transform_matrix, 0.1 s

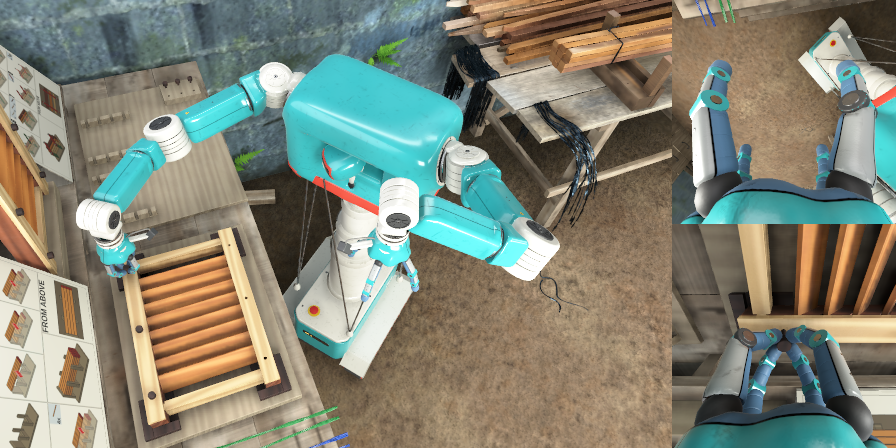R 612 -344 101, -1 0 -100, 99 11 -1, 11, tips 0 -12 123, 12 0 123, 0 12 123, -12 0 123. L 415 237 343, 0 0 -100, 0 -100 0, 126, tips 0 73 123, 73 0 123, 0 -73 123, -73 0 123. Base. Camera 963 390 1253, -53 -26 -81, -51 86 6
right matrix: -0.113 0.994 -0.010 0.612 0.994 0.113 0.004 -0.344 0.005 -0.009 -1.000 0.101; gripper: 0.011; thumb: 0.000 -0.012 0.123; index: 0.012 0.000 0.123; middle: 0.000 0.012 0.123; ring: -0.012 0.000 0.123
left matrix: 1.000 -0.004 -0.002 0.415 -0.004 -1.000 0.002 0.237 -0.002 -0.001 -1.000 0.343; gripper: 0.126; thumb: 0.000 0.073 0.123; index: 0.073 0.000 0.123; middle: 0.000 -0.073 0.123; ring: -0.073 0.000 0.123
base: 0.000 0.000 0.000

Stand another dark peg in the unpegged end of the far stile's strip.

right matrix: -0.114 0.993 -0.011 0.612 0.994 0.114 0.005 -0.344 0.006 -0.010 -1.000 0.095; gripper: 0.000; thumb: 0.000 -0.003 0.118; index: -0.001 0.000 0.116; middle: -0.002 -0.001 0.116; ring: 0.002 0.000 0.115
left matrix: 1.000 -0.004 -0.001 0.415 -0.004 -1.000 0.001 0.237 -0.001 -0.001 -1.000 0.343
